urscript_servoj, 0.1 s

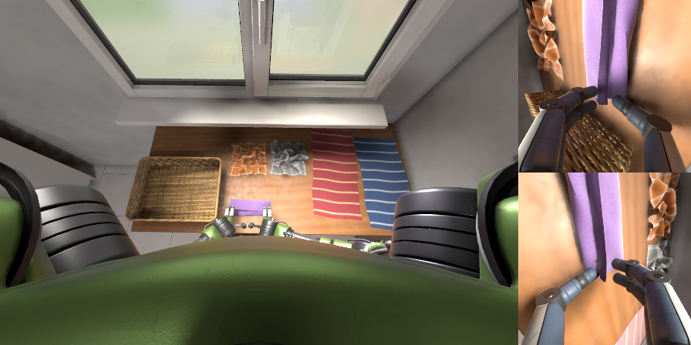R joints -69 -21 85 -3 -61 73, 252 -36 33, 69 0 -72, 72 -5 69, 22, tips 0 -20 145, 12 18 147, -12 19 146. L joints -48 -32 91 -5 -59 48, 257 142 32, 69 0 -73, -73 6 -69, 20, tips 0 19 146, 12 -18 147, -12 -18 147. Torso joints 798. Base. Head 0 69. Camera 86 0 1027, 36 0 -93, 0 -100 0
servoj([-1.2114, -0.3655, 1.4869, -0.0569, -1.0670, 1.2792]) # right
rq_move(211) # right
set_thumb([0.000, -0.020, 0.145]) # right
set_index([0.012, 0.018, 0.147]) # right
set_middle([-0.012, 0.019, 0.146]) # right
servoj([-0.8375, -0.5506, 1.5856, -0.0803, -1.0227, 0.8344]) # left
rq_move(215) # left
set_thumb([0.000, 0.019, 0.146]) # left
set_index([0.012, -0.018, 0.147]) # left
set_middle([-0.012, -0.018, 0.147]) # left
set_torso([0.798])
set_base([0.000, 0.000, 0.0000])
set_head([-0.0007, 1.1997])

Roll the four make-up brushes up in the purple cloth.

servoj([-1.1818, -0.3815, 1.5371, 0.0272, -1.1293, 1.2135]) # right
rq_move(139) # right
set_thumb([0.000, -0.039, 0.145]) # right
set_index([0.012, 0.038, 0.147]) # right
set_middle([-0.012, 0.038, 0.146]) # right
servoj([-0.7950, -0.5658, 1.6334, -0.0130, -1.1060, 0.7551]) # left
rq_move(201) # left
set_thumb([0.000, 0.022, 0.146]) # left
set_index([0.012, -0.021, 0.147]) # left
set_middle([-0.012, -0.021, 0.147]) # left
set_base([0.000, 0.000, -0.0001])
